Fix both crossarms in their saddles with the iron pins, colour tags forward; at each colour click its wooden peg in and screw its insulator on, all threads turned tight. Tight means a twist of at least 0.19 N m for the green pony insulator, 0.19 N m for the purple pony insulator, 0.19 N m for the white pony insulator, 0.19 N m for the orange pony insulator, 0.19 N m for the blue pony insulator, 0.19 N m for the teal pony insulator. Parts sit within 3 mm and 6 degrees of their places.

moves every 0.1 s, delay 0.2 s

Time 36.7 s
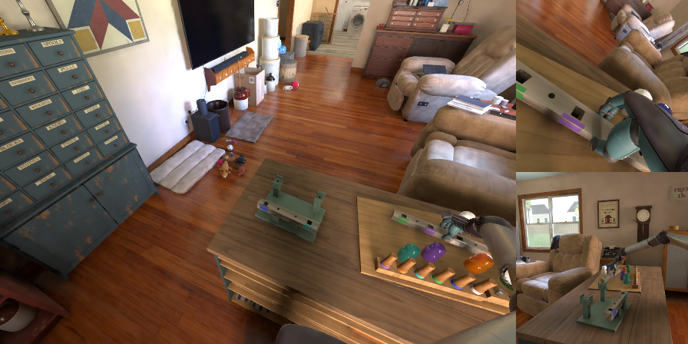C543 R694690355500600500555500583032t515525624i524571625m507572625r490543556l478541551e629607267

R474443507
R459447511
R449454515e481448499
R441463517500499500500t503534487i498483495
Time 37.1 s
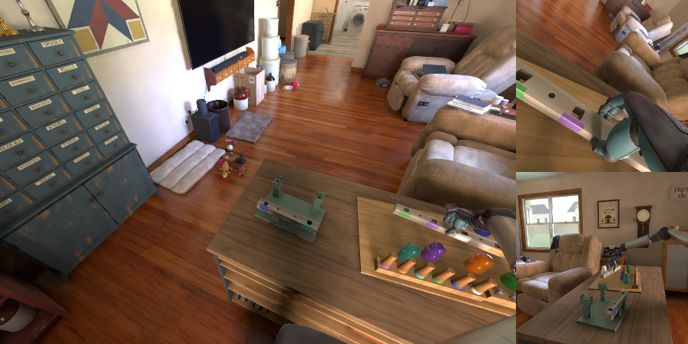C543 R691678356500600500556500583032t515525624i524571625m507572625r490543556l478541551e627597265

R437470518
R434475518
R433478518500499500500
R432481519
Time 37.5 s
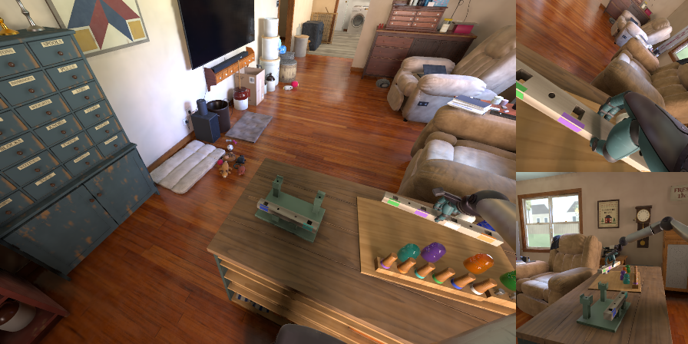C543 R674665362500600500555500584032t515525624i524571625m507572625r490543556l478541551e620579266

R432482519500499500500e466468517
R432483519500499500500
R433483519
R433484519500499500500
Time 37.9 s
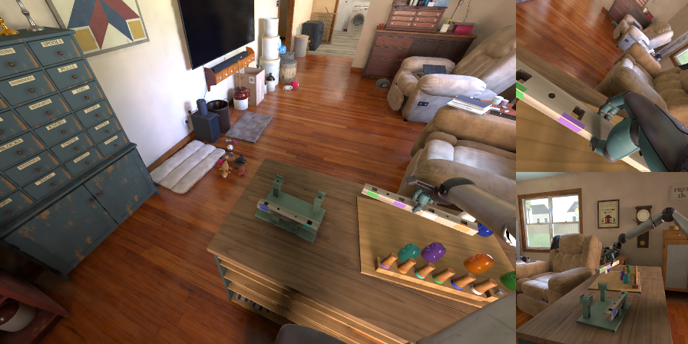C543 R652658369500600500554500584032t515525624i524571625m507572625r490543556l478541551e609566271

R433484519
R432484519499498500500
R433484519e465484515
R433484519e467487514
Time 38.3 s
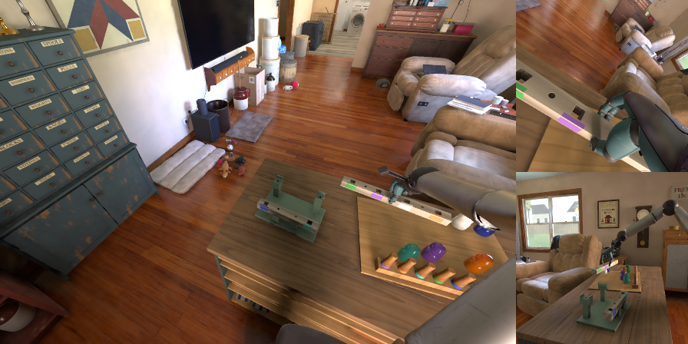C543 R630653375501600500553500585032t515525624i524571625m507572625r490543556l478541551e596557277

R433483519500499500500t504535487i498482495m499483494e467489513
R433484519e468491513
R433484519500499500500e469493513
R433484519e470496514
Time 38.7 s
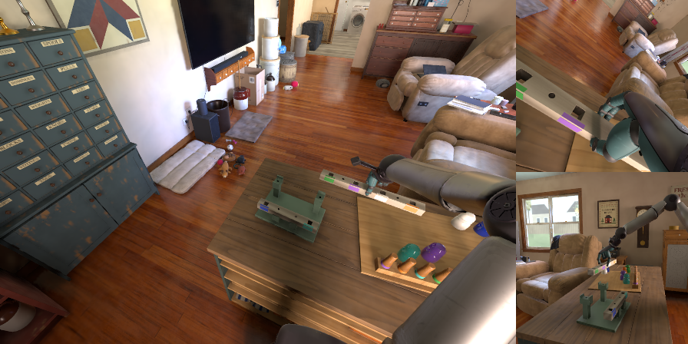C543 R608649382501600499552500585032t515525624i524571625m507572625r490543556l478541551e585552282

R433484519500499500500e471498514
R432486519e472500515
R432489519500499500500e473503517
R432494519
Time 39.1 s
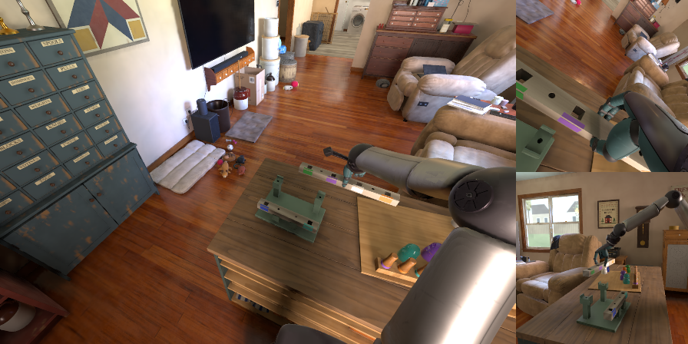C543 R586644389501600499551500586032t515525624i524571625m507571625r490543556l478541551e574550286

R433501519500499500500
R436512518
R442523516501498500500
R457534511
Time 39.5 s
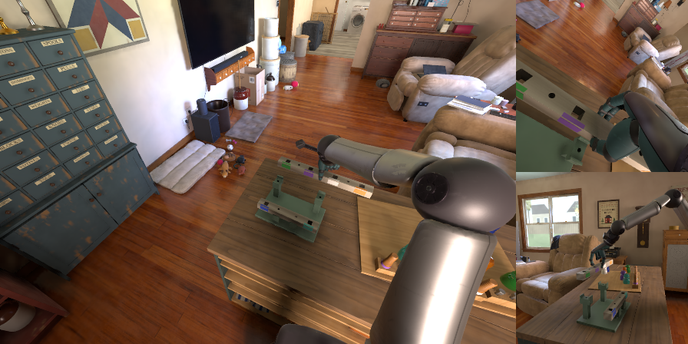C543 R564642396501600499551501586032t515525624i524571625m507571625r490543556l478541551e565551292

R473536507
R488527502
R496514500
hold
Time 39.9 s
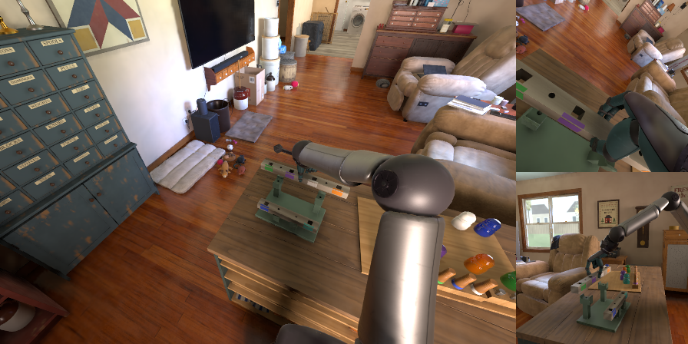C543 R548651401501600499549500587032t515525624i524571625m507571625r490543556l478541551e557557300

hold
hold
hold
hold
R502498498
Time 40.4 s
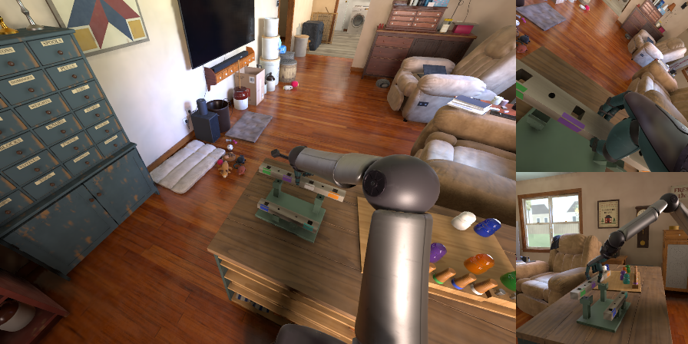C543 R547655402501600500549500587032t515525624i524571625m507571625r490543556l478541551e556558302

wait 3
R501498498
hold
hold
R501506497500501500500e503504504
R501513496
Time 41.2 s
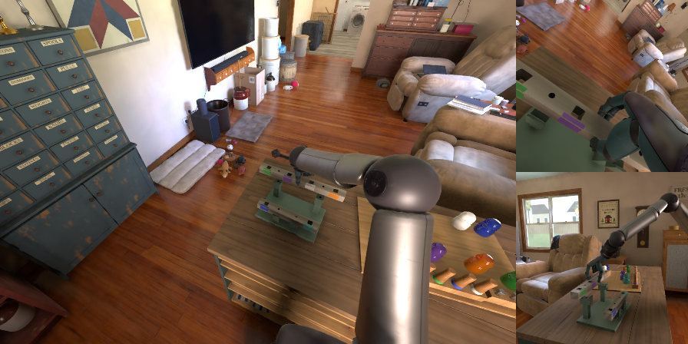C543 R548655401501600500549500587032t515525624i524571625m507571625r490543556l478541551e556558302

R501518496
R500516497
R500513498
R500510499
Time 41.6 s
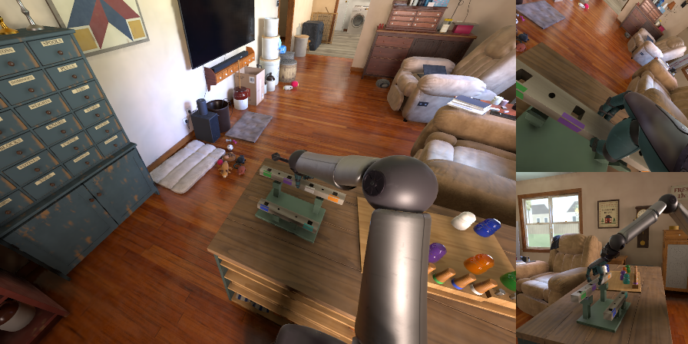C543 R548660401501600499550500587032t515525624i524571625m507571625r490543556l478541551e557560303

R501506499
hold
hold
hold
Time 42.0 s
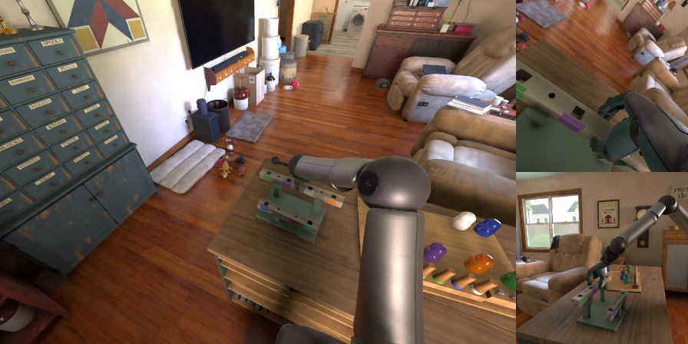C543 R548663401501600499550500587032t515524624i524571625m507571625r490543556l478541551e556561305

hold
R501499499t502518495i499491498m500492497
Rt500501500i500499500m500499500
Rt500498500i500502500m500502500
Rt500496500i500504500m500504500
Rt500490499i500510500m500509500r500499502l500499502
Ri500508500m500507500r501497503l501497503
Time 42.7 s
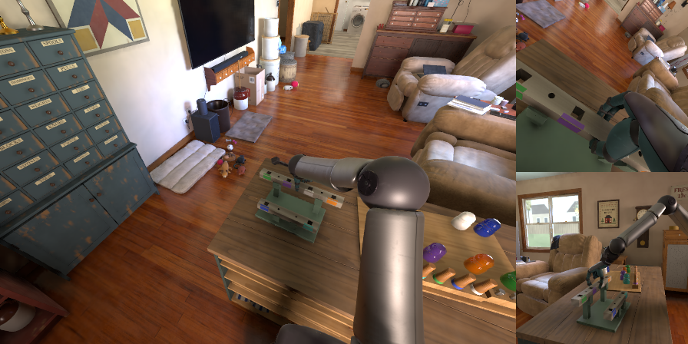C543 R548664401501600499550500587036t515521625i524573625m507573625r490543556l478541551e556561305

Rt500495500i500502500m500503500r500498506l501498505
Rt500500501r500499504l500499503
Rt500502500r500500503l500500502
Rr500500502l500500502
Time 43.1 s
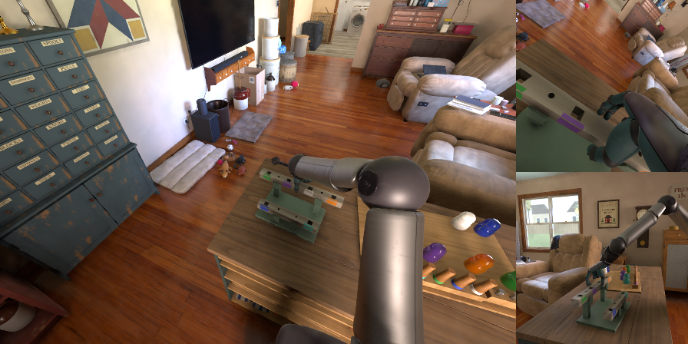C543 R548664401501600499550500587052t515513624i524580625m507580625r490540560l479539555e556561305

R500495499t500501500r500500502
R500489499r500500502l501500502
R500483499r500500502l501500502
R501481498r500500502
R501484498r500500502
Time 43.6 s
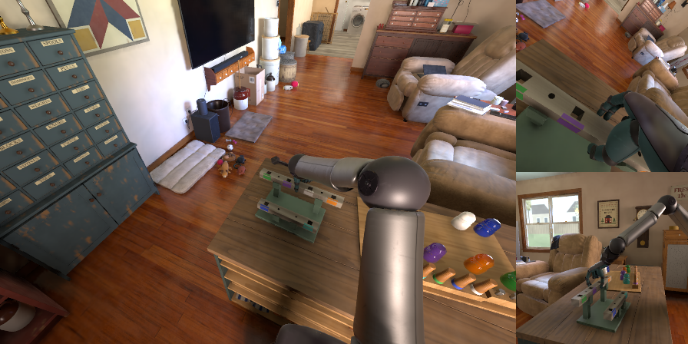C543 R548663401501600499550500587049t515515624i524578625m507579625r490540563l478539558e556561304

Rl500500501
hold
R500498499
hold
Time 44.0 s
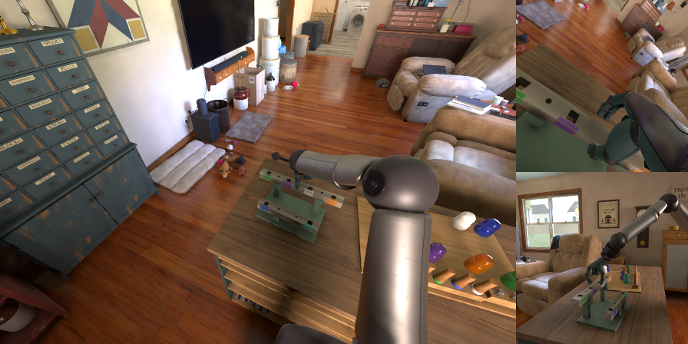C543 R548658401501600499550500587049t515515625i524578625m507579625r490540566l479539559e556559303

hold
Rt500499500i500502500m499498500
Rt500494501i498508501m499488495
Rt500484501i495518501m498472478
Rt500477499i495520500m500468459
Rt500479497i494519497m501478461
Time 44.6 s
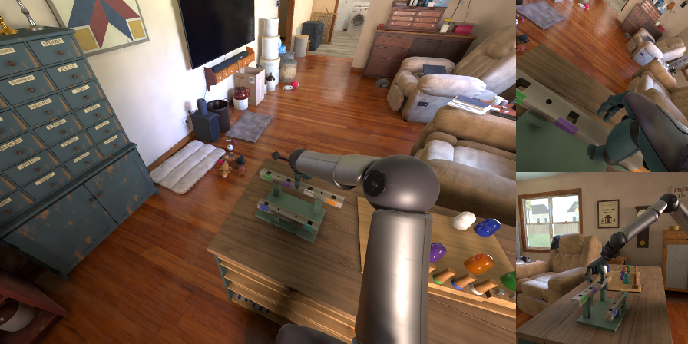C543 R548657401501600499550500587051t515512625i523583626m506571622r490540566l479539560e556559303

Ri495510497m501492472
Rm500498490
Rm500500494
hold
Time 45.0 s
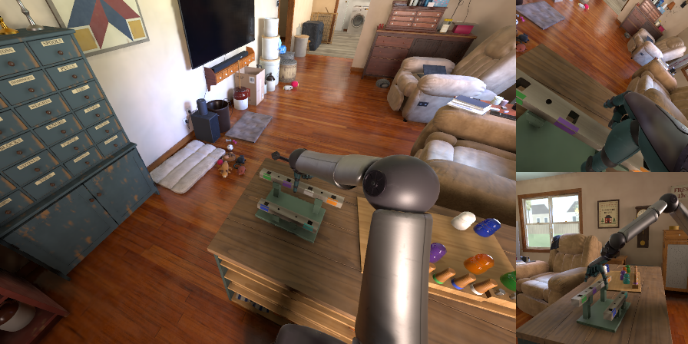C543 R548657401501600499550500587071t515489623i516605624m506543578r490540566l479539560e556559303

hold
hold
R512493492500499500500
R524488484500497501500t500511502i500495502
R540486473500495501500t500518502i500489502
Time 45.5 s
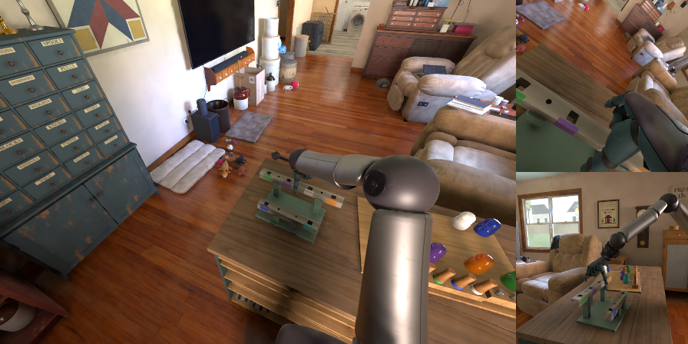C543 R548657401501600499550500587072t515488623i515606624m506544574r490540566l479539560e556559303

R549490466500493501500t500517501i500489501
R556494462500493500500t500512500i500488500e531480467
R558497460500492500500t500512500i500490500e532483466
R558498460500492500500t500516500i500488500e533486466
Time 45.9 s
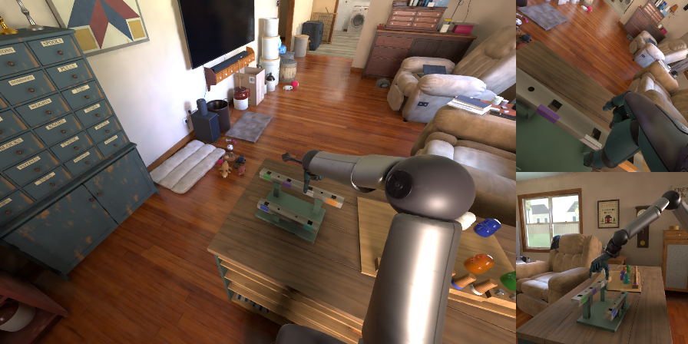C543 R558654394500600499546500589051t515503625i515595626m506544574r490540566l479539560e562553295

R559499459500492500500t500515500i500488500e534489466
R559500460500492500500t500510500i500489500e537493465
R559501460500493500500t500506500i500488500e540497464
R559501460500493501500t500501500i500495500e545501462
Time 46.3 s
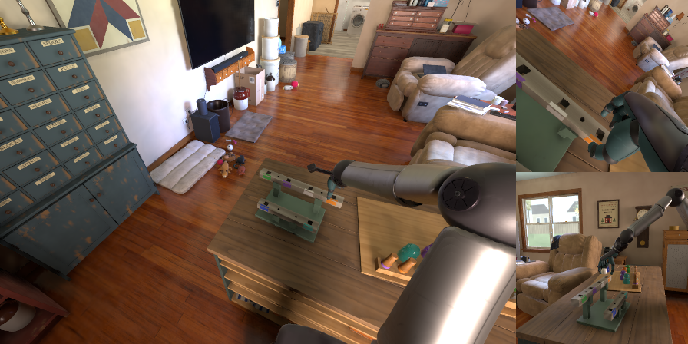C543 R576653381501600500537500593028t515519625i515581626m506544574r490540566l479539560e572548284

R558501460500493501500t500502500i500494500e549505458
R559501460500492501500t500503499i500495499e553511454
R559501459500492500500t501513497i501486497m500500498r500501498l500501498e555517450
R559501460500492500500t500504499i500495499m500500499r500501500l501500500
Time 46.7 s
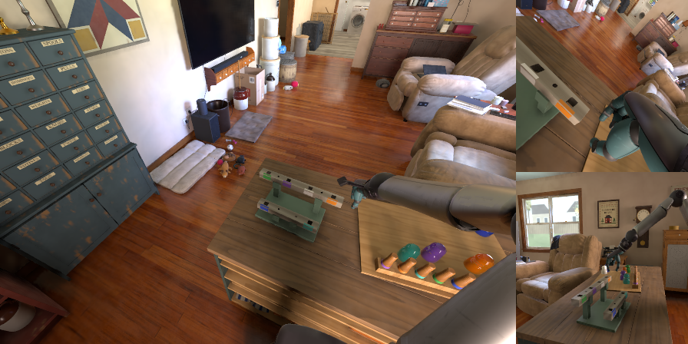C543 R596654368500600500530500595019t515524625i515572626m506543574r490540566l479539560e586547272

R559501460500492500500t501510498i501490498m500500498r500500498l500500498
R559501460500492500500t499493502i499506502m500500502r500500501l500500501
R560501460501492500500
R559501460501492500500m500500502e541543442
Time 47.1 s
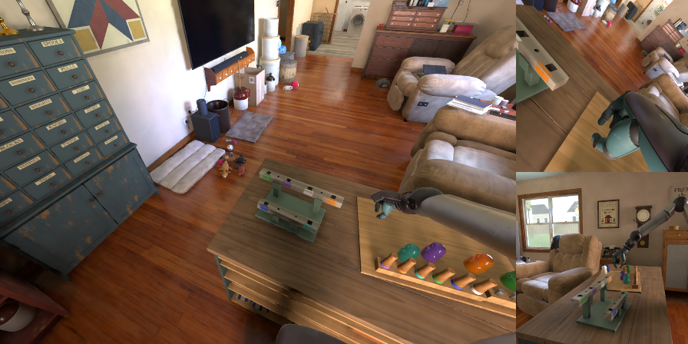C543 R614655355500600499521501598006t516532623i516562624m506543573r490541565l479539559e603553255

R559501459500492500500r500500501e535545445
R558501460500492500500e529546450
R558501460500492500500
R558501460500492500500
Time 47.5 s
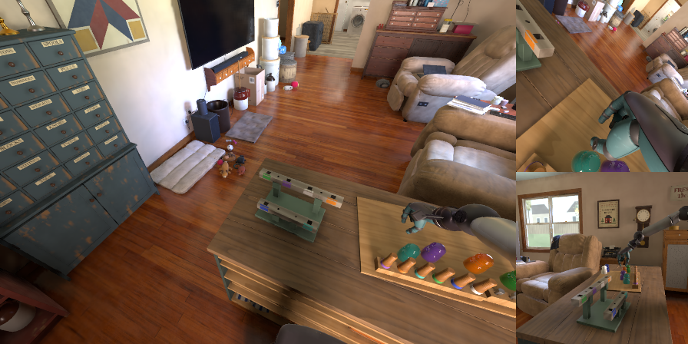C543 R634655342500600500512500599015t515526625i515568626m506543575r490541566l478539560e617566236

R558501460500492500500
R558502460500492500500
R557502461500492500500e512538481
R557503461500492500500e511537487
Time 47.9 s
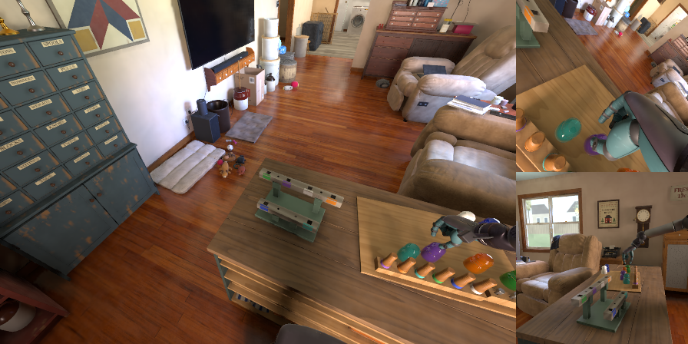C543 R653655329500600500503500600015t515525625i515568626m506543575r490541566l478539560e623580223

R556505461500493500500e511535494
R556509461500493500500
R555513462500493500500
R553521463500493500500
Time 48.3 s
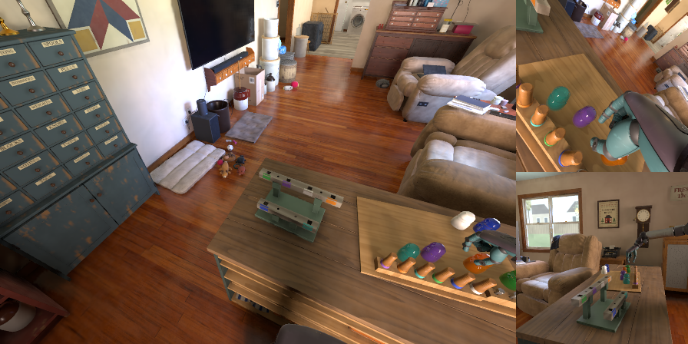C543 R672657316500600500494500600015t515525625i515568626m506543575r490541566l478539560e627593218

R549528466500493499500
R537534474500495499500
R524535483500496499500
R511526491
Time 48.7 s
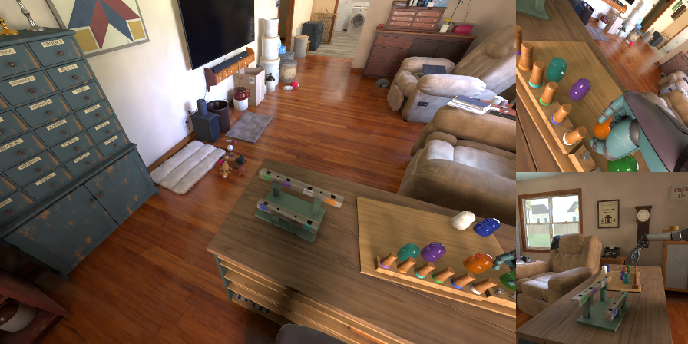C543 R690663304499600500486499599015t515525625i515568626m506543575r490541566l478539560e630603221

hold
hold
hold
hold
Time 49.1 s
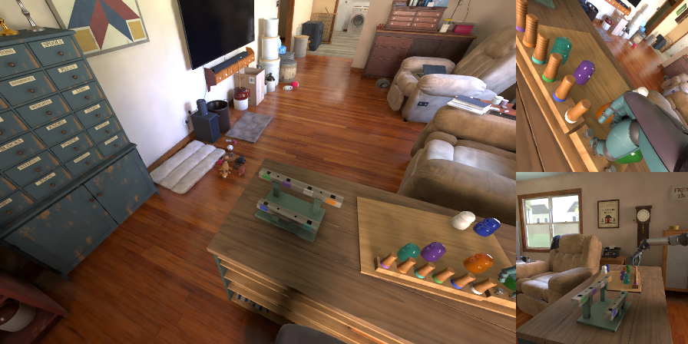C543 R696673300500600501482499598015t515525625i515568626m506543575r490541566l478539560e632610224

hold
hold
R498499501
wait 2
R498498500
hold
